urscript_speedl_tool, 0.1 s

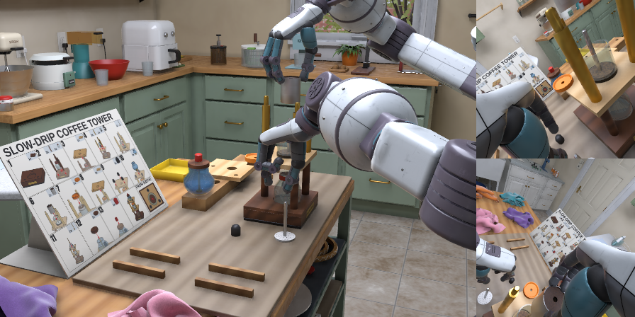R 128 186 1288, 1 100 0, -97 1 -23, 41, tips 22 27 153, 34 88 155, 9 88 154. L 89 405 1135, -8 100 6, 80 10 -59, 16, tips 21 -33 154, 23 -83 155, 9 -55 92. Base. Camera 559, 0 30 96, 100 0 0

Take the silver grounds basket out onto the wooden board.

speedl(in_tool([-0.183, -0.081, -0.082, 0.00, 0.00, 0.14]), a=5) # right
rq_move(199) # right
set_thumb([0.000, 0.000, 0.000]) # right
set_index([0.000, 0.000, 0.000]) # right
set_middle([0.000, 0.000, 0.000]) # right
speedl(in_tool([0.019, 0.040, 0.007, 0.00, -0.02, -0.09]), a=5) # left
rq_move(232) # left
set_thumb([0.006, -0.026, -0.010]) # left
set_index([0.008, 0.033, -0.014]) # left
set_middle([0.000, 0.000, -0.011]) # left
set_base([0.000, 0.000, 0.00])
